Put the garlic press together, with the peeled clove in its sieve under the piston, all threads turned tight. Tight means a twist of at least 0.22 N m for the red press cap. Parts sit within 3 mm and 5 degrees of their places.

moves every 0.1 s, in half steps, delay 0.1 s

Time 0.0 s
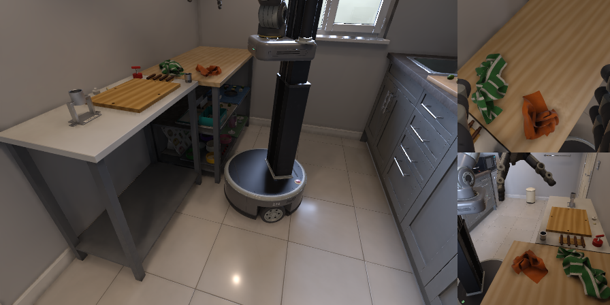C534 R465506671472573562594509532152t500408676i530590678m500590678r470590678e516444535

hold
Ri500503499r500503499
Ri500513494r500513494
Ri500520490r500520490
Ri500528482r500528482
Ri500522485r500522485
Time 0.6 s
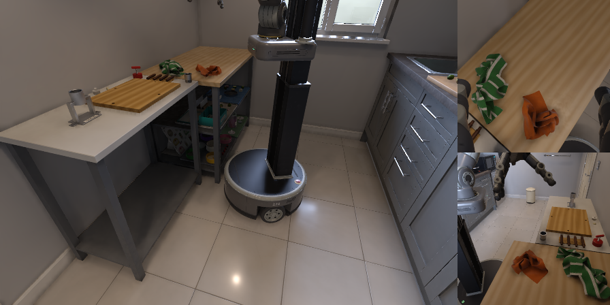C534 R465506671472573562594509532152t500408676i530609669m500590678r470609669e516444535

Ri500515489r500515489
Ri500507494r500507494
hold
Rt500501500m500499500
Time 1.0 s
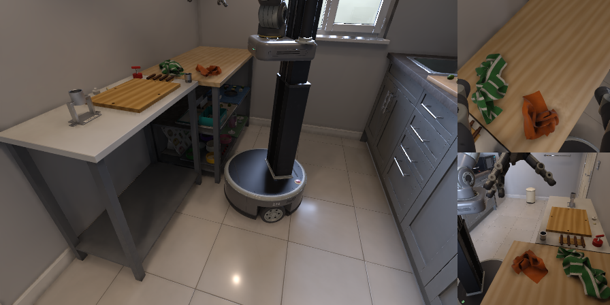C534 R465506671472573562594509532152t500407676i530622660m500590678r470622660e516444535

R500502498496498498500t500509500m500491500
R498506496488496496500t500512500m500488500
R492518490482490492500t500511500m500489500
R488534478480482490500t500509499m500490499
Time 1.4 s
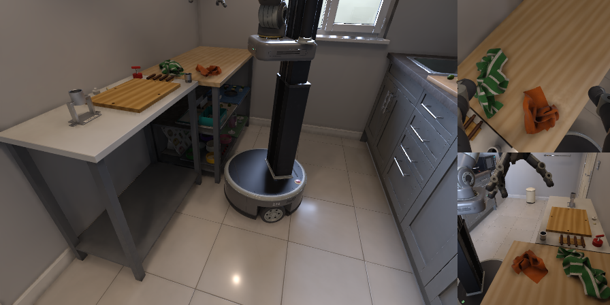C534 R464509670472579555593508535137t500418676i530621661m500578679r470621661e516441539

R483546468480476490500t500508499m500489499
R479556458484472490500t500507499m500489499
R477562456488470490500t500506500m500488500
R475566455490468490500t500507500m500487500
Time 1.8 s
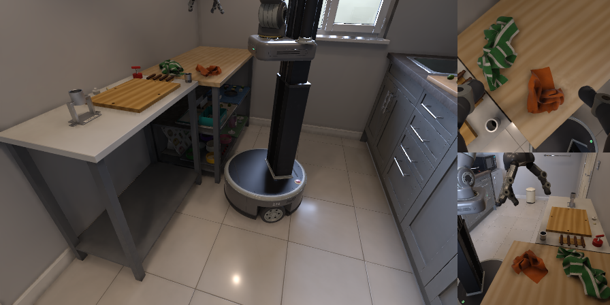C534 R459521661469587539585506553115t500427676i530621661m500565678r470621661e522434548

R475568453492468490500t500508500m500487500e525472547
R477570452494468492500t500509500m500487500e523474552
R475572451496466494500t500509500m500489499
R473572449496466494500t500509500m500495500
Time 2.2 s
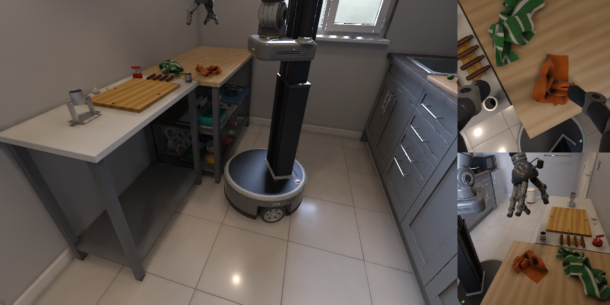C534 R454537650467590527569504573092t500435676i530621661m500550678r470621661e526429559

R473572449498466496500t500509500m500496499
R475572451500466496500t500510500
R475572451502466498500t500510500
R475572451502468500500t500510499e467508527
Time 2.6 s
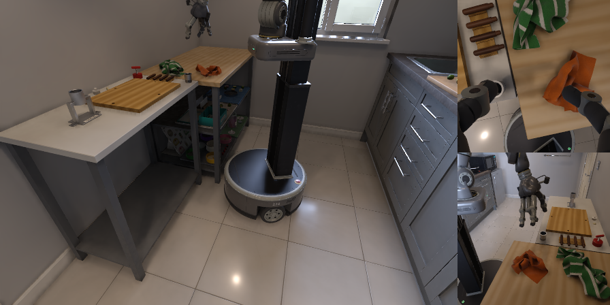C534 R447554638464592518547501588078t500445676i530621661m500546677r470621661e524427570

R477572450502468500500t500504500i500503497m500490499r500503497e458512521
R477572452502468502500t500502500i500504496m500499500r500504496e461512533
R479566458502472506500t500504500i500504497m500494499r500504497e465512539
R483556464502476508500t500511499i500501499m500488498r500501499
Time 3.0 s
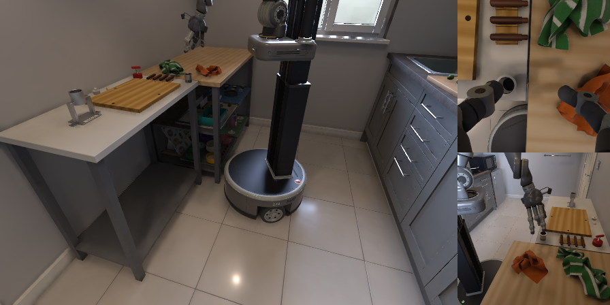C534 R442569627460591510525500597068t500450676i530620661m500542676r470620661e515430576

R487548468502478508500t500501500i500504496m500501500r500504496
R489546472502480508500t500499499i500503497m500507501r500503497e454524497
R489546474502484510500e441536467
R487544476502484514500e435546455
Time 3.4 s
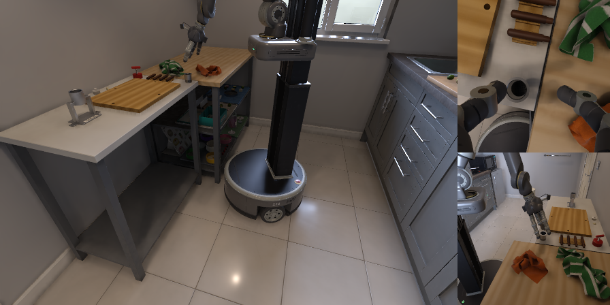C534 R439580620453588506510499600067t500453675i530624657m500543677r470624657e505436575

R490536482502486518500e441546463
R496524492500492516500e455536477
R500512500500496512500e472524487
Re488512494
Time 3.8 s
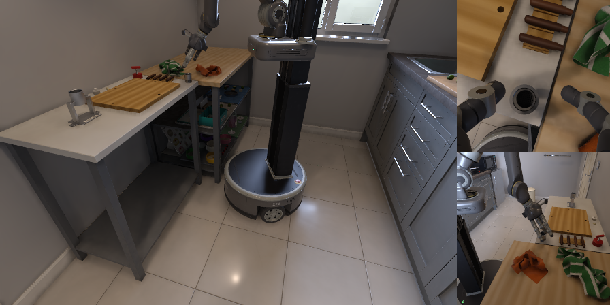C534 R438586618444583503502498600070t500452675i530624657m500545677r470624657e495443569

hold
R500500500500500502500
hold
hold
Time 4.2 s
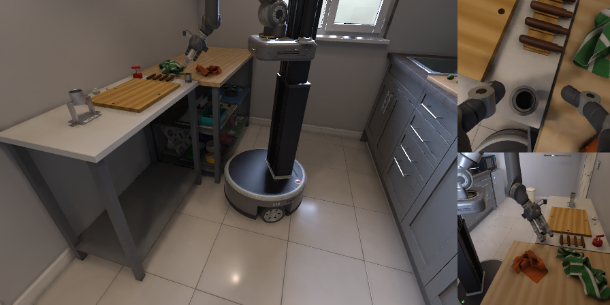C534 R438586618443582503502498600070t500452675i530624657m500545677r470624657e494444569

R500526498500504502500
R500552494500508506500
R498564488502516510500
R500562486502520514500
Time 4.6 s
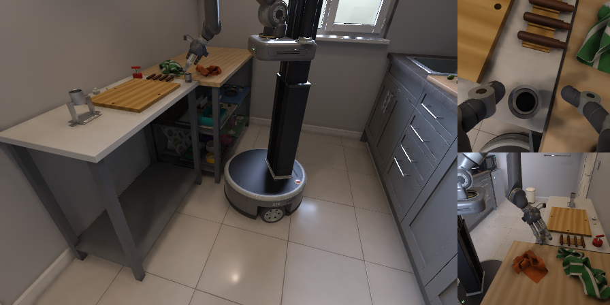C534 R437595617440579507509498600070t500452675i530624657m500545677r470624657e485455563

R504548490502516514500e457570457
R504534494502512508500e473550473
R502526498500506504500
R500522498
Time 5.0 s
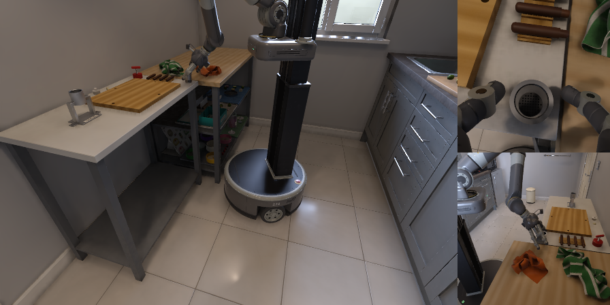C534 R437604615435575513518498598070t500452675i530624657m500545677r470624657e478467556

R500514500
hold
hold
hold
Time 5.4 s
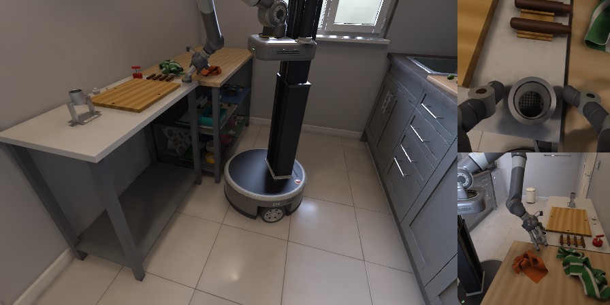C534 R437605615435575513518498598070t500452675i530624657m500545677r470624657e476469555

Rt500504495m500496494
Rt500505493m500495493
Rt500505493m500496493
Rt500504492m500496492
Rt500504493m500496492
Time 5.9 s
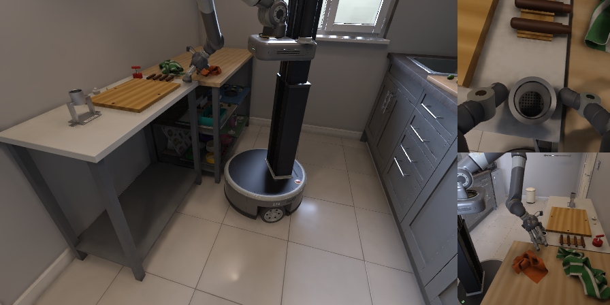C534 R437605615435575513518498598059t500457668i530624657m500540669r470624657e477469555

Rm500496493
Rt500501496m500496495
Rt500501497m500496497
Rt500501497m500496499
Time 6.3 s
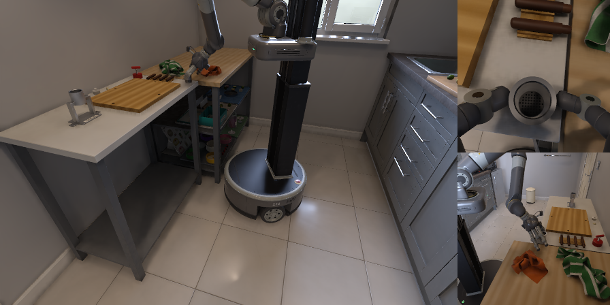C534 R437605615435575513518498598049t500462661i530624657m500534661r470624657e477469555

Rt500502498m500495500
Rt500503499m500495500
Rt500504500m500495500
Rt500504500m500495500
